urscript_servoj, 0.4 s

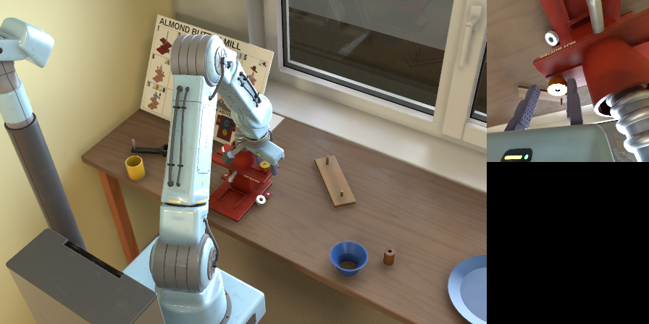R joints -26 37 -12 117 10 24 6, 517 132 124, 13 1 -99, 17 98 3, 45. Torso joints 498. Camera -475 -620 1295, 56 46 -68, 58 -81 -7
servoj([-0.4488, 0.6382, -0.2073, 2.0398, 0.1716, 0.4171, 0.1039])
rq_move(95)
set_torso([0.498])

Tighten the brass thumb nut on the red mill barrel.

servoj([-0.1042, 0.6234, 0.1753, 2.0644, -0.1247, 0.4281, -0.5853])
